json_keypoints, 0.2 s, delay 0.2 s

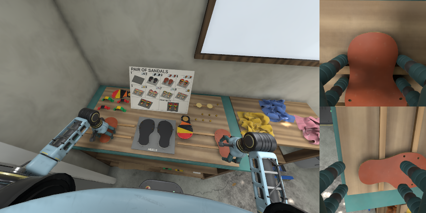R 340 -317 954, 17 1 -99, 99 0 17, 73, tips 19 -45 131, 19 45 131, -19 45 131, -19 -45 131. L 383 378 878, 1 0 -100, 1 100 0, 64, tips 19 39 131, 19 -40 131, -19 -43 131, -19 43 131. Base. Head 6 53. Camera 126 9 1566, 60 7 -80, 11 -99 0
{"right": {"points": [320.2, -318.6, 1072.3, 293.9, -316.9, 946.2, 386.2, -317.3, 961.6], "thumb": [18.5, -44.9, 131.1], "index": [18.6, 44.8, 131.3], "middle": [-18.6, 45.0, 131.1], "ring": [-18.6, -45.2, 131.1]}, "left": {"points": [382.1, 378.1, 998.4, 383.3, 419.9, 878.4, 382.7, 336.3, 878.4], "thumb": [18.6, 39.4, 131.1], "index": [18.6, -40.5, 131.1], "middle": [-18.6, -43.3, 131.3], "ring": [-18.6, 42.7, 131.2]}, "base": [0.0, 0.0, 0.000], "head": [0.111, 0.926]}

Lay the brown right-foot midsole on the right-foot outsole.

{"right": {"points": [320.1, -318.7, 1072.4, 293.7, -317.0, 946.3, 386.3, -317.5, 961.8], "thumb": [18.5, -44.7, 131.1], "index": [18.6, 45.2, 131.3], "middle": [-18.6, 45.3, 131.1], "ring": [-18.6, -45.7, 131.2]}, "left": {"points": [381.9, 378.0, 998.6, 383.1, 409.7, 878.6, 382.6, 346.3, 878.6], "thumb": [18.6, 23.8, 129.2], "index": [18.6, -17.1, 128.2], "middle": [-18.6, -21.1, 129.3], "ring": [-18.6, 20.9, 129.0]}, "base": [0.0, 0.1, 0.000]}
